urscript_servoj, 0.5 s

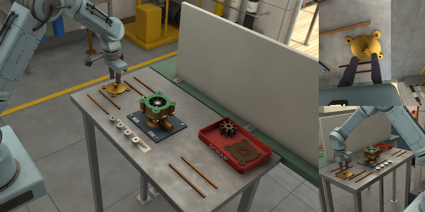R joints -6 35 10 96 -23 58 3, 578 116 51, 0 0 -100, 0 100 0, 33. Torso joints 479. Base. Camera 31 -811 717, 52 61 -60, 78 -63 4
servoj([-0.0967, 0.6042, 0.1811, 1.6812, -0.4077, 1.0167, 0.0582])
rq_move(138)
set_torso([0.479])
set_base([0.000, 0.000, 0.0000])

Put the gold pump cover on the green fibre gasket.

servoj([-0.0968, 0.6275, 0.1764, 1.6943, -0.4002, 0.9721, 0.0742])
rq_move(159)
